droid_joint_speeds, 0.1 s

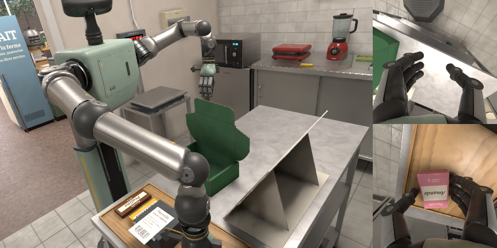R joints 86 33 -114 36 -70 18 0, 656 -448 890, 0 -1 -100, -13 99 -1, 71, tips 0 -45 145, 23 43 147, 0 43 146, -23 43 147. L joints 131 74 -120 126 -84 20 52, 401 333 1086, -1 -17 -99, 0 99 -17, 46, tips 0 33 145, 23 -31 146, 0 -31 147, -23 -31 146. Torso joints 794. Base. Camera 854 -799 1516, -42 79 -44, 90 42 -11

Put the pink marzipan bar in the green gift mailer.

[-0.02, -0.01, 0.00, -0.02, 0.02, 0.01, 0.00, 0.51, 0.000, 0.015, 0.000, 0.000, -0.015, 0.000, 0.000, -0.015, 0.000, 0.000, -0.015, 0.000, 0.00, 0.00, 0.00, 0.00, 0.00, 0.00, 0.00, 0.64, 0.000, 0.000, 0.000, 0.000, 0.000, 0.000, 0.000, 0.000, 0.000, 0.000, 0.000, 0.000, 0.000, 0.000, 0.000, 0.00]
